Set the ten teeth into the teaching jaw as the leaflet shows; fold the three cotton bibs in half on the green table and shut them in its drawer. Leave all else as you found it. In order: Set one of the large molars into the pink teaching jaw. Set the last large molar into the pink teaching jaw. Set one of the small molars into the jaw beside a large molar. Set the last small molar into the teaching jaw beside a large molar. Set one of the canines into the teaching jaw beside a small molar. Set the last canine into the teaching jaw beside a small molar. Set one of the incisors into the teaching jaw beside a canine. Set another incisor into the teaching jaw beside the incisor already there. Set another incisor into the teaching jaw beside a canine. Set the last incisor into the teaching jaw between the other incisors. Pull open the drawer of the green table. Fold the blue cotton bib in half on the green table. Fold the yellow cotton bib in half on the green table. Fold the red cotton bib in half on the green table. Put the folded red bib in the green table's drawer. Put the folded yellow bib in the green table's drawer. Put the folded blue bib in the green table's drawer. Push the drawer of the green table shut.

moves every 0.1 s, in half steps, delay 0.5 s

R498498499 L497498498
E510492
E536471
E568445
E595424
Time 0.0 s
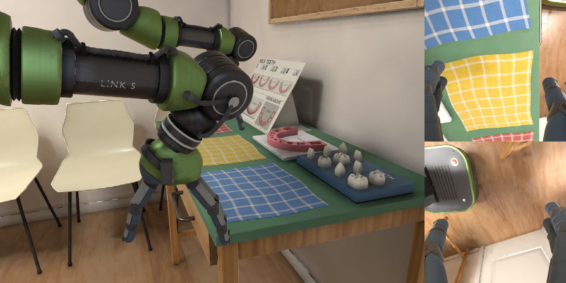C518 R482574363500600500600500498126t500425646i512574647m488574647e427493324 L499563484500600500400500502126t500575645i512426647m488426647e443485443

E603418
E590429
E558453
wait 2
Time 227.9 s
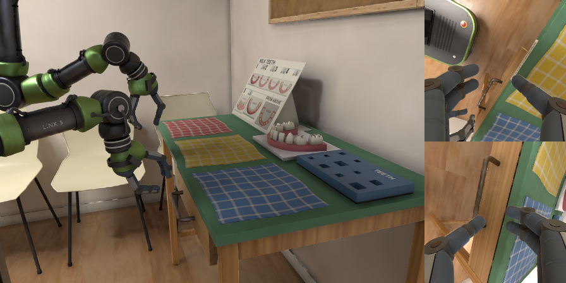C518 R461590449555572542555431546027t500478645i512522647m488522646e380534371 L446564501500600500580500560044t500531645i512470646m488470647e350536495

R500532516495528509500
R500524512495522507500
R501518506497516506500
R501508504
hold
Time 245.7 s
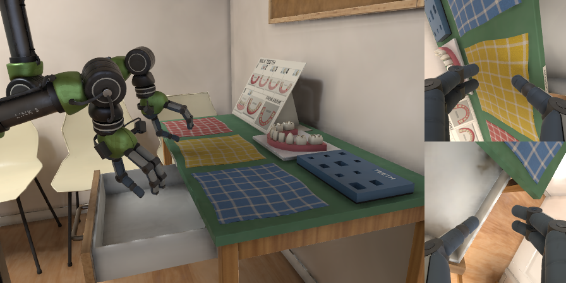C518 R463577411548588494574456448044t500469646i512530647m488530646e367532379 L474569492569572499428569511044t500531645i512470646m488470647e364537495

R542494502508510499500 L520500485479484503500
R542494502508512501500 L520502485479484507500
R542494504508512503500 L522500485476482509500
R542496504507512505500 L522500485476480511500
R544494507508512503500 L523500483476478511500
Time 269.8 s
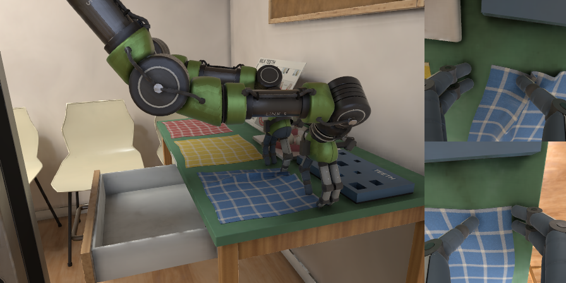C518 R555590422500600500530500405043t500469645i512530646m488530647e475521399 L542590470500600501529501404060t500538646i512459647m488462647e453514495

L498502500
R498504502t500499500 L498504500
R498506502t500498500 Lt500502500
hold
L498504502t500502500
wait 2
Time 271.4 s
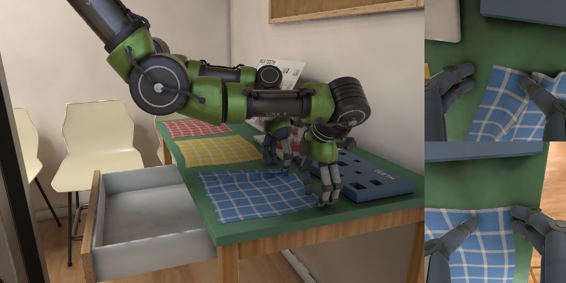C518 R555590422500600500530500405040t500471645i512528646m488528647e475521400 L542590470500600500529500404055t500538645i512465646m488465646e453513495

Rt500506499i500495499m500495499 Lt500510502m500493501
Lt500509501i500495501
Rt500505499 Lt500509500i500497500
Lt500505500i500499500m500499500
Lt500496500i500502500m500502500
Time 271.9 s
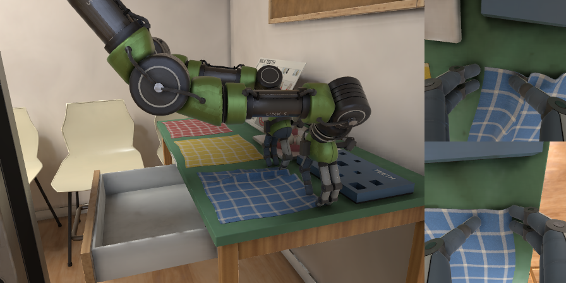C518 R555590422500600500530500405037t500472645i512526647m488526647e475521400 L542590470500600501529501404041t500528644i512470646m488470646e453513495

Rt500503500 Lt500488498i500507499m500507499
Lt500480496i500513498m500514498
Lt500477493i500517496m500517496
R498504498t500507498i500497499m500497499 Lt500505501i500501500m500501500
Rt500511497i500494498m500494498 Lm500495501
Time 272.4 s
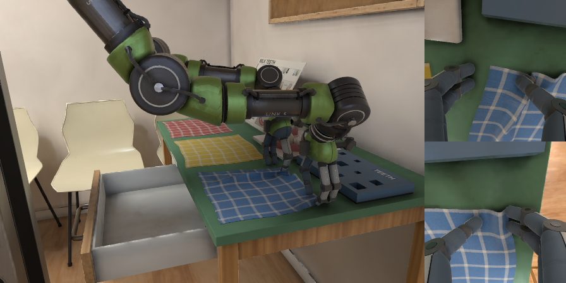C518 R555590422500600500530500405031t500474645i512522646m488522646e475521400 L542590470500600501529501404055t500537645i512464647m488464647e453513495

Rm500494499 Li500490503m500491503
Ri500496499 Lt500512503m500495501
Rt500503500i500498500 Lt500511503i500497501
Rt500500501i500500501m500500501 Lt500510502m500498500
R498498502 L498498500t500510502i500498500
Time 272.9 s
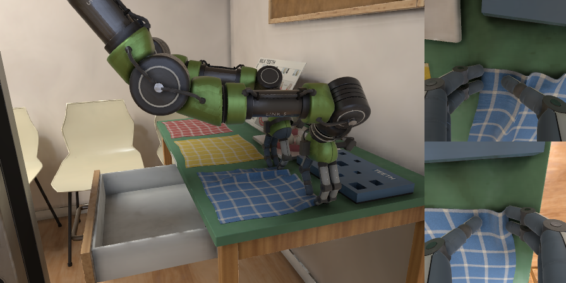C518 R555590422500600500530500405030t500474645i512521646m488521645e475521400 L542591470500600501529501404022t500517641i512477644m488478644e453513495

Rt500500501i500500501m500499501 Lt500510502i500500499
Lt500510502i500501500
R498500500t500501501i500498500m500498500 Li500501500m500501500
Lt500506501
Rt500500501
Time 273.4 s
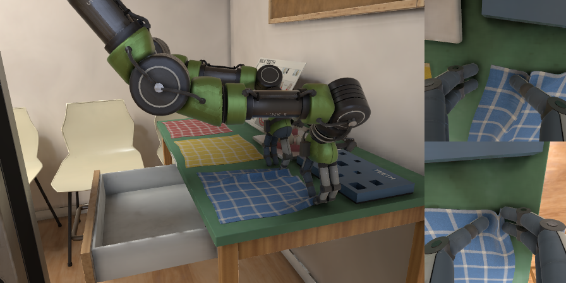C518 R555591422500600500530500405016t500483643i512516644m488516645e475521400 L542590471500600501529501404042t500528645i512469647m488469647e453513496

Rt500502500i500498500m500498500 Lt500505500i500499500m500499500
L498498498t500504500m500499500
Rt500505499i500496500m500495499 L498494498
Rt500509497i500494498m500493498 L499490496t500502500
Rt500514494i500490496m500489496 L498488498t500498500
Rt500512495i500492497 L498486498t500496499
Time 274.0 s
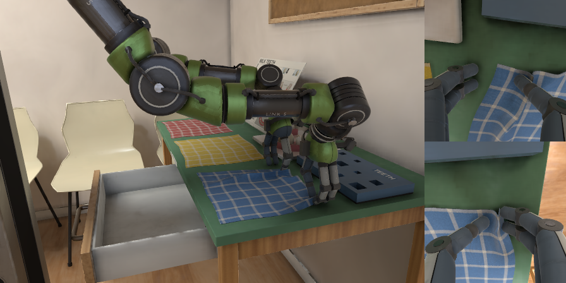C518 R555590422500600500530500405014t500484644i512515645m488515646e475521400 L542590470500600501529501404048t500535646i512469647m488469647e453513496

Rt500509496i500492497m500492497 L498486498i500503500m500503500
Rt500506498i500494498m500494498 L498486498t500497499i500499500m500499500
Rt500510496i500491497m500491497 L498488498i500499500
Ri500490497 L498488498t500499500
Rt500511495m500490496 L498488498
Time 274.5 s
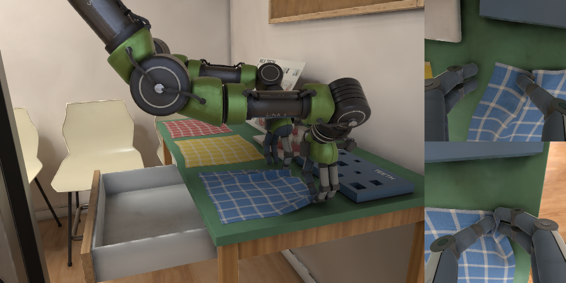C518 R555591422500600500530500405000t500492641i512508643m488508643e475521400 L542588470500600501529501404051t500537646i512468647m488469647e453514495

Rt500512495i500489496m500489496 L498488498
Rt500513494 L498488498
R498500502i500489495m500489495 L498488498
Ri500488495 L498490498
Rm500488495 L498494500
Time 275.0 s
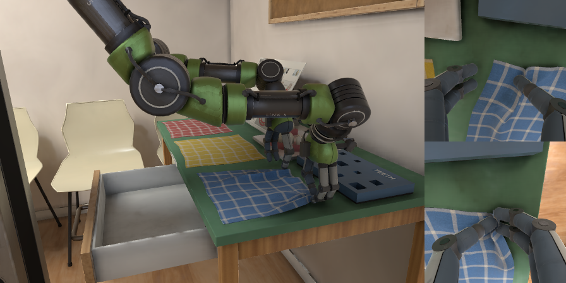C518 R555591422500600500530500405000t500493641i512507644m488506644e475521400 L542586469500600501529501404048t500534645i512468647m488468646e453514495

hold
Rt500514493
L498498502
hold
hold
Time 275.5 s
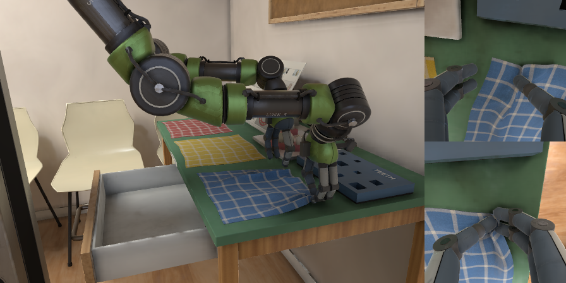C518 R555591422500600500530500405000t500493642i512506644m488506644e475521400 L543584468500600501529501404048t500533645i512468647m488468646e452514495

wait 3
L498500500500504500500t500499500i500501500m500501500
L498504500500510500500t500493499i500505499m500505499
L498508498500516500500t500497500i500504500m500503500
L497514495500522500500t500494499i500505499m500504499
L497518495500524498500t500487497i500511498m500510498
L497520495500522498500t500497500i500502500m500502500
L496522497500516500500t500492498i500506499m500506499
L496518499t500507502i500495501m500496501
L498514500i500496501m500497501
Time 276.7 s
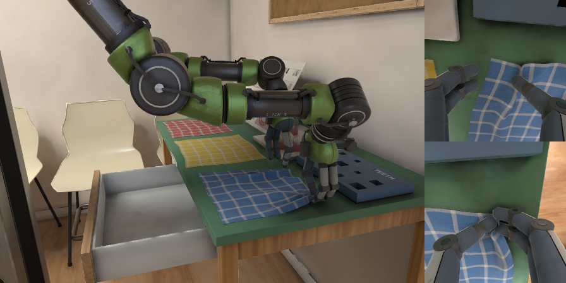C518 R555591422500600500530500405000t500493642i512506644m488506644e475521400 L543585468500600501524501403041t500529645i512471646m488471646e454513495

L498510502
hold
Lt500505501
Lt500505501
Lt500506501
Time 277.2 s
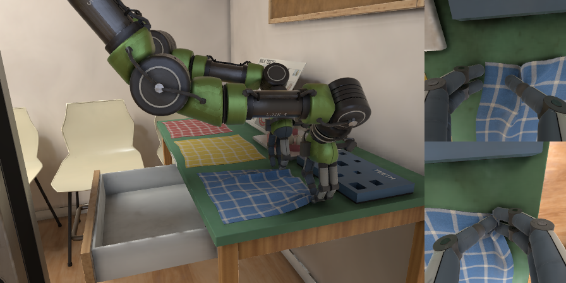C518 R555591422500600500530500405000t500493642i512506644m488506644e475521400 L543589467500600501510501401028t500522644i512477645m488476645e458508494

Lt500507502
Lt500504501
Lt500499501i500503500m500502500
Lm500503500
Lt500498500
Lt500490497i500509498m500508498
Lt500499500i500502500m500501500
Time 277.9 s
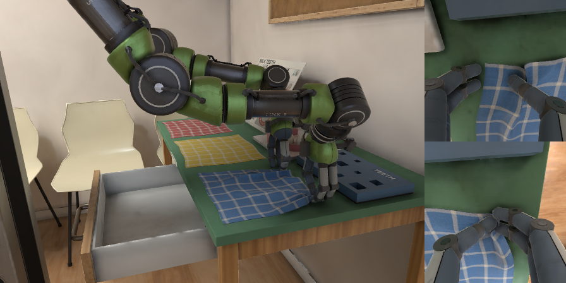C518 R555591422500600500530500405000t500493642i512506644m488506644e475521400 L543590467500600501510501401035t500526644i512473647m488473646e459507494

Lt500494499i500505499m500505499
Lt500505502i500497501m500498501
Lt500505503m500498501
Lt500504502i500499501m500498501
Lt500499501i500503500m500502500
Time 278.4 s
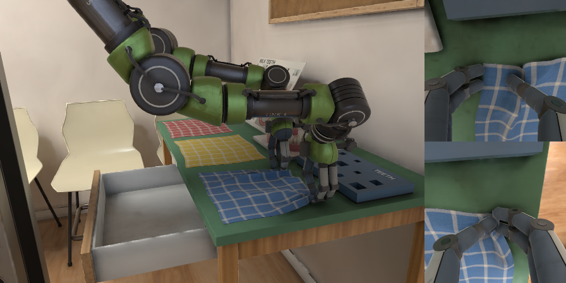C518 R555591422500600500530500405000t500493642i512506644m488506644e475521400 L543590467500600501510501401025t500521644i512479646m488478646e459507494

Lt500501501i500501500m500501500
Lt500499500i500501500m500501500
Lt500494499i500505499m500505499
Lt500489496i500509497m500509497
Lt500488496i500510497m500510497
L495504503t500484494i500511496m500512496
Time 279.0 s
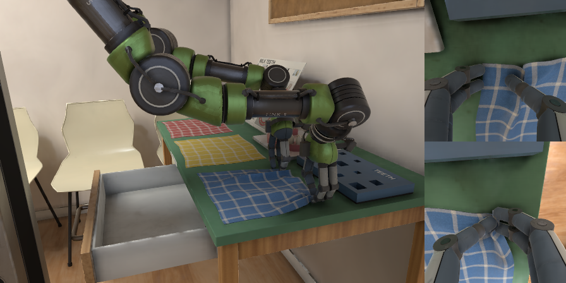C518 R555591422500600500530500405000t500493642i512506644m488506644e475521400 L543590467500600501510501401027t500522645i512478647m488477646e459507494

Lt500491497i500508498m500508498
Lt500496500i500504500m500504500
hold
Lt500501502i500500501m500500501
Lt500500501i500501500m500502500
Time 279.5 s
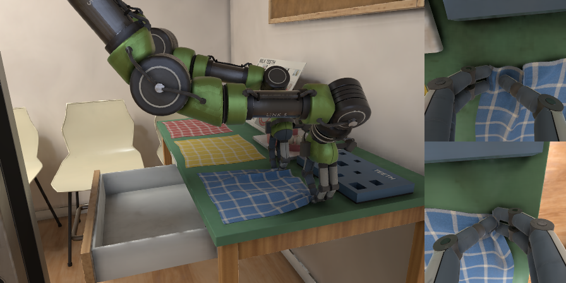C518 R555591422500600500530500405000t500493642i512506644m488506644e475521400 L543591467500600501510501401007t500511642i512487644m488486644e459507494

Lt500501501i500501500m500501500
Lt500497499i500504499m500504499
Lt500495498i500505499m500505499
Lt500490495i500509497m500510497
Lt500487494i500511496m500511496
Li500511495m500511495
L498502502i500511495
Lt500487493i500512495m500511495
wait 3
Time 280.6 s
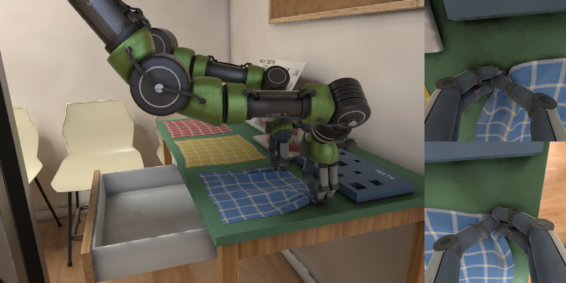C518 R555591422500600500530500405000t500493642i512506644m488506644e475521400 L543591467500600501510501401000t500506642i512493644m488492644e459507494

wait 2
R498496502 L493498503500498498500
R496490501502500498500 L491494505498494498500
R493482503503500494500 L489490506499490496500
R491474503503502492500 L489482508499488496500
R487466504501502492500 L484476512501484494500m500511495
R485462504503502492500 L482472513501482492500
R483462504503500490500 L480470513501480492500
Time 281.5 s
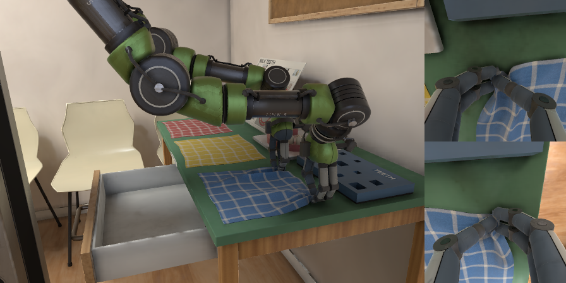C518 R555591422500600500530500405000t500493642i512506644m488506644e475521400 L543591467500600501511501401000t500505642i512493644m488493644e459507494

R482462501504500488500 L480466513500482490500
R480464497504500488500 L476464509502486490500
R476464496503500490500 L475464504502492488500
R472468496503500490500 L472464500504498488500
R470470495502500490500 L470464497504500488500
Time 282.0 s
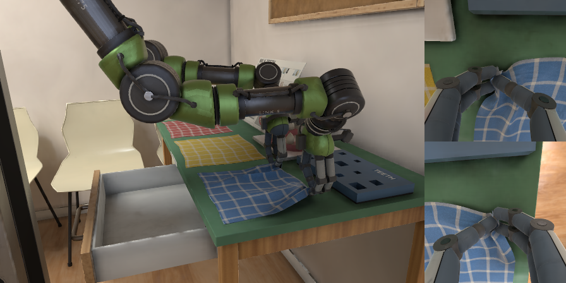C518 R554585423505600502529500404000t500493642i512506644m488506645e470524399 L541587469504600501520501402000t500505642i512493644m488493644e450516495

R469472493502500490500 L468466497503500490500
R467474493502500490500 L466470495503500490500
R467476493503500490500 L464472495504500488500
R465478493503500490500 L460476494504500488500
R463480492503500490500 L458478494503500490500
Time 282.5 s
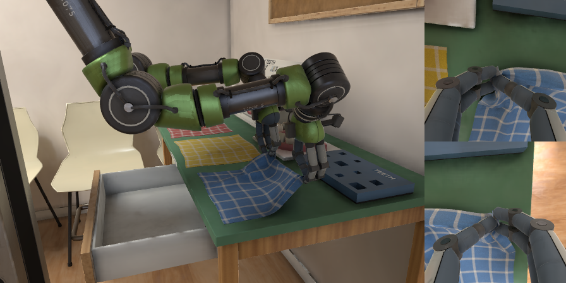C518 R550578422513599505529501404000t500493642i512506644m488506645e461529398 L536580470512599503529499404000t500505642i512494644m488493644e438524496

R461482492503500490500 L458480494503500490500
R461486492503500490500 L458482494503500490500
R461488492503500490500 L457486491503500490500
R459490490502500490500 L455488491503500490500
R459492490501500492500 L455492491502500490500
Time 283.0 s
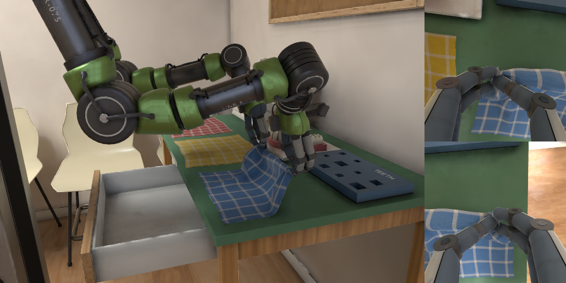C518 R543572420520598506529500404000t500493642i512506644m488506645e451533397 L529573469520598506529500404000t500505642i512494644m488493644e428530496

R463494492501500492500 L460494494502500490500
R468494495503500494500 L466496495501500492500
R476496496503500494500 L474496496503500494500
R483498495 L480498497
L488498498
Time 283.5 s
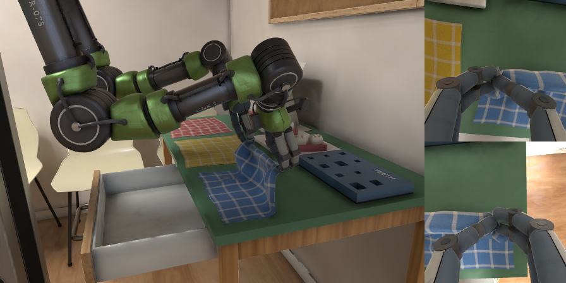C518 R536569419527596509529501404000t500493642i512506644m488505645e440536396 L521570468526596508529500404000t500505642i512494644m488493644e417534497

R494500499
hold
hold
hold
hold
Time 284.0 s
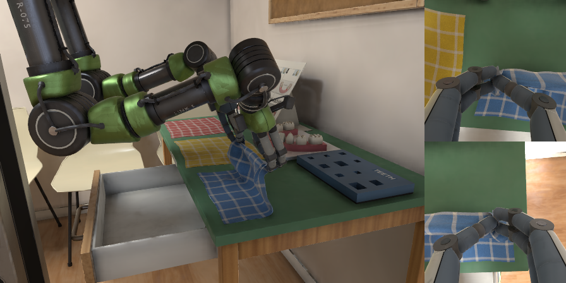C518 R529568417532594511529501404000t500493642i512506644m488505645e432537396 L514568466533594510529500404000t500505642i512494644m488493644e408536498

hold
hold
R498498500
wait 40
R494500499 L494500499500500498500
R488500498498500498500 L488502498501500496500
R483502495 L483504495501500494500
R477504494501500496500 L477504494501500492500
R471506492501500496500 L473506494503500490500
R465508491501500496500 L469508493504500488500
R465508491501500496500 L465510491504500488500
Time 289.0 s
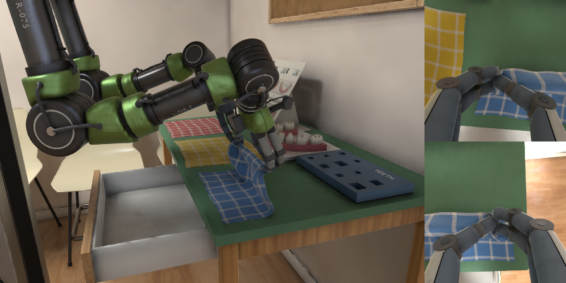C518 R528568417532594511529501404000t500493642i512506644m488505645e431537396 L513568466533594510529500404000t500505642i512494644m488493644e408536498

R463510490501500494500 L465510491504500488500
R463512490 L465512491504500488500
R465512491501500494500 L467514493504500488500
R465514491 L467516493504500488500
R467518491501500494500 L469518493504500486500
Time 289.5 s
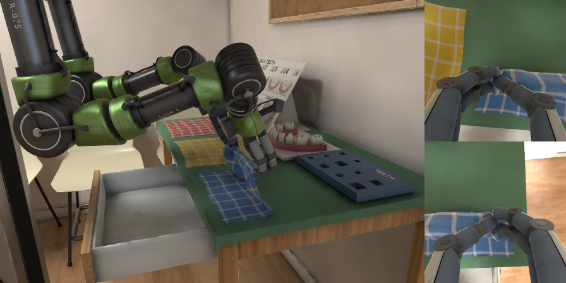C518 R523570415534593510529500404000t500493642i512506644m488505645e425537396 L508570465538592511529500404000t500505642i512494644m488493644e401537499

R467520491 L469522491504500486500
R467522493501500494500 L471522494502500486500
R469522493 L471522494502500488500
R471522492501500494500 L473524494504500488500
R471524492 L473526492504500488500
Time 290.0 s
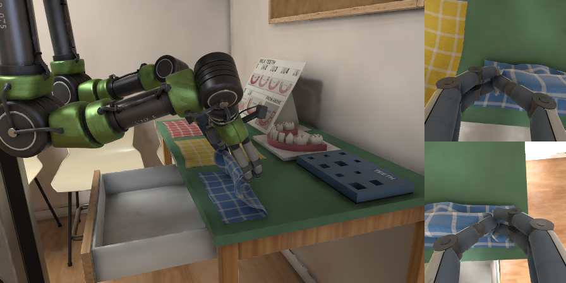C518 R516572413538592511529500404000t500493642i512506644m488505645e415537397 L502573463546588514529500404000t500505642i512494644m488493644e391537502

R471524492503500494500 L475526494504500488500
R471526494 L475526494502500490500
R473526494501500496500 L477526494502500490500
R477526494501500496500 L479524495503500492500
R483522495 L481522495503500494500
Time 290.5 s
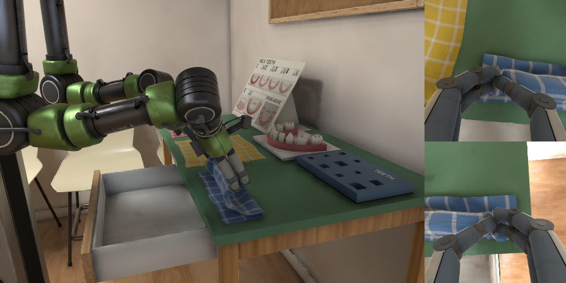C518 R509577412541590512529499404000t500493642i512506644m488505645e406536398 L495578461554583516529500404000t500505642i512494644m488493644e382537506

R486516496 L486516496
R490510497 L490512497501500496500
R494506497
hold
R498500500
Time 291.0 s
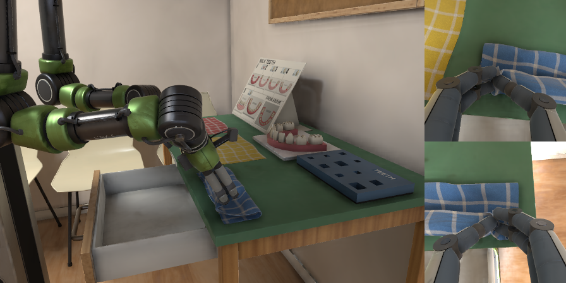C518 R503583410544589513529499404000t500493642i512506644m488505645e399534400 L491583460560578518530500404000t500505642i512494644m488493644e377536510

R498500500
hold
hold
hold
hold
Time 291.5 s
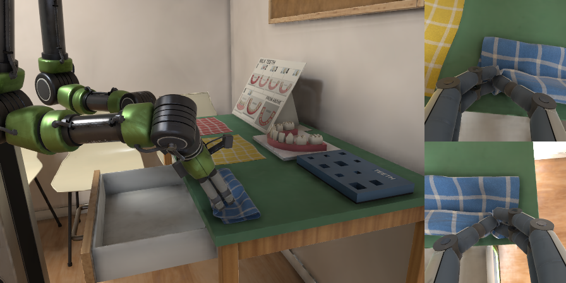C518 R501586409545588513529500404000t500493642i512506644m488505645e397534401 L489586459562576519529500404000t500505642i512494644m488493644e376536511

hold
R500500500
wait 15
R500496500500500498500 L500496502
R504492501501500496500 L504494503
R508488501501500494500 L506488503500500498500
R512484504503500492500 L510484503501500496500
R516478504503500490500 L514480504503500494500
R517474507504500488500 L516478504503500494500
R521474507504500486500 L517476505503500494500
R521476507504500484500 L519476505501500492500
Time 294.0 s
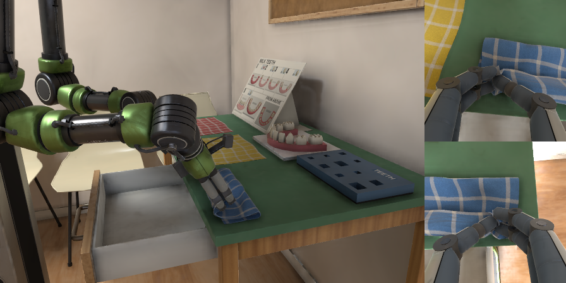C518 R502585409546588514529500404000t500493642i512506644m488505645e397534401 L489585459562576519529500404000t500505642i512494644m488493644e376536511

R523478506505500483500 L521478507501500492500
R521480505507500481500 L523480508503500492500
R521482507507500481500 L523482508503500492500
R519486507507500481500 L523482506503500490500
R519488505505500479500 L523484508503500490500
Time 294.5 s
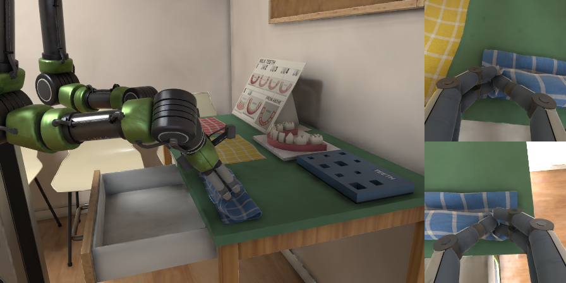C518 R506580411553583516529500404000t500493642i512506644m488505645e397534401 L493581460565573520529500404000t500505642i512494644m488493644e377536510

R517488505505500479500 L523486508503500492500
R517488505505500481500 L521486507501500492500
R516488504504500484500 L519488505501500494500
R512492502504500488500 L516490504501500494500
R508494501503500490500 L510492503
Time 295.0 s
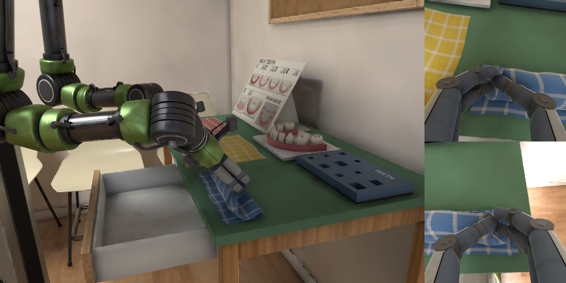C518 R511577412563575519529500404000t500493642i512506644m488505645e397534401 L498577461569569521529500404000t500505642i512494644m488493644e379536509

L504496503
hold
hold
hold
hold
